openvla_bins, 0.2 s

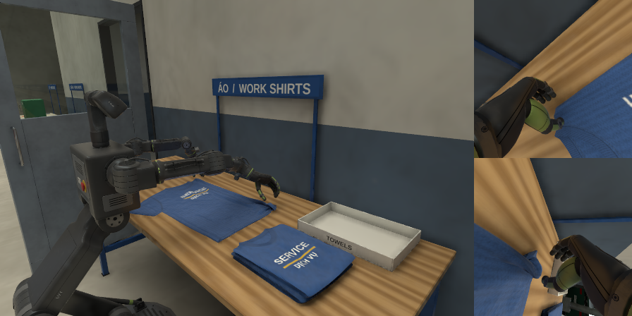R 161 187 1398, 36 85 -37, 88 -19 43, 49, tips 15 15 124, 21 79 126, 4 78 126, -12 79 122, -28 80 109. L -241 105 1804, -12 99 13, -75 0 -66, 48, tips 15 -15 124, 21 -79 126, 4 -78 125, -13 -79 121, -27 -80 110. Base. Camera 619, -3 -96 -26

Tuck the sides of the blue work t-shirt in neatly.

125 121 123 143 122 130 129 128 128 128 128 128 128 128 128 128 128 128 128 128 128 128 127 118 125 132 129 123 128 128 128 128 128 128 128 128 128 128 128 128 128 128 128 128 128 128 128
